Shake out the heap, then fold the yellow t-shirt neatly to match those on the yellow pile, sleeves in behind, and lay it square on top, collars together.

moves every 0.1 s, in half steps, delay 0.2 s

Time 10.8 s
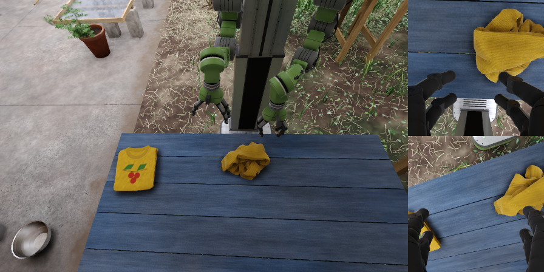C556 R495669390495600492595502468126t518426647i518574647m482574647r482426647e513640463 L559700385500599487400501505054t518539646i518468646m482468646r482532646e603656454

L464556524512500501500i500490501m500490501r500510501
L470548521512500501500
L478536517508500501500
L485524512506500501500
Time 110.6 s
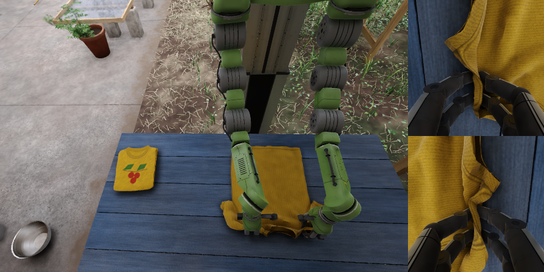C556 R532729287507599485495485401000t517493648i518508649m482508649r482493649e521660373 L590730284492599486505515599000t519507647i518493647m482493648r482509648e605660370

hold
hold
hold
Li500539473
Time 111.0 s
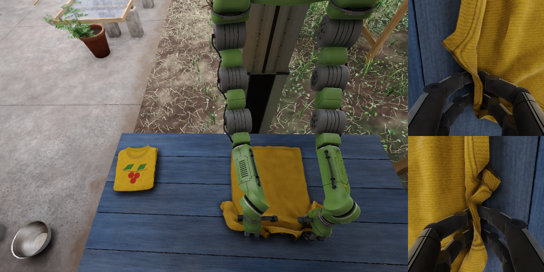C556 R532730286507599486495486401000t517493648i518508649m482508649r482493649e521658372 L590730284492599486505514599000t519507647i518492647m482493648r482509648e605660369

Rt501522487i500467478m500467478r500533478 Lt500480488i500530480m500531479r500468479
Rt501499496i500493493m500493493r500506493 Lt500501497i500505494m500505493r500494493
Rt501480499i500518498m500518498r500482498 Lt500520500i500481499m500481498r500517498
Rt501477499i500524498m500524498r500476498 Lt500524500i500475500m500475499r500523499
Rt501475501i500528500m500528500r500472500 Lt500523501i500473502m500472501r500527501
Rt500489500i500515500m500515500r500485500 Lt500510500i500486501m500486501r500514501
Rt500497500i500505500m500505500r500495500 Lt500502500i500496500m500496500r500505500
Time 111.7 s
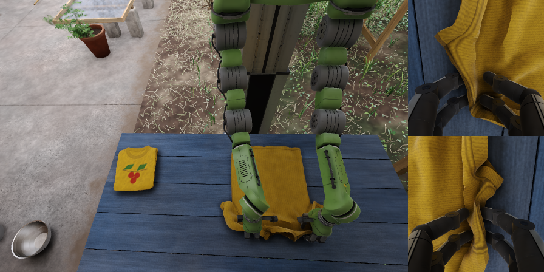C556 R532730286506599486495486401032t518475646i518522646m482523646r482477646e521659372 L590730284492599486505514599034t519527646i518477646m482477646r482523646e605660369

Rt500502500r500501500 Lt500501500
Lt500496499i500507499m500506499r500494499
Ri500499500m500499500 Lt500492499i500512498m500512498r500488498
Lt500490498i500514497m500514497r500486497
